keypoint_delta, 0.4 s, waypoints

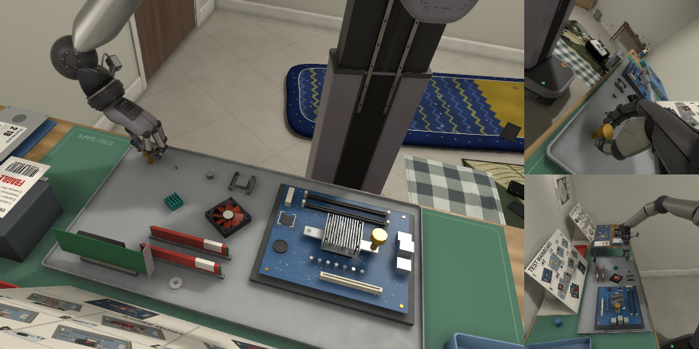R -187 522 547, 0 100 0, 94 0 -35, 21, tips 13 22 104, 20 55 105, 5 56 105, -8 34 55. Base. Camera 1361, 4 73 69, 100 -6 0

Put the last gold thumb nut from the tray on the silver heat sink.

R499495500516501495485501506t500510498i499494499m500495499r500500496 B500500500
